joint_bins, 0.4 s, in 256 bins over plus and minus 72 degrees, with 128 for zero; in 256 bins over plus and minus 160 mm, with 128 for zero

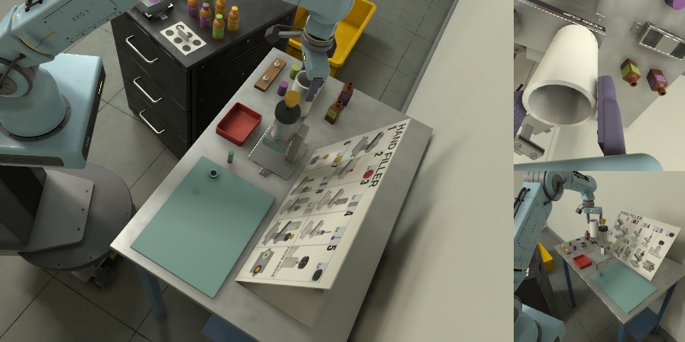R joints -1 45 2 60 -28 90 -28, 694 25 1037, 0 0 -100, -7 100 0, 67. Torso joints 502. Base. Camera 480 -621 1689, 13 50 -86, 99 -2 14

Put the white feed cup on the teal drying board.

122 136 109 113 139 138 198 236 128 128 128 128
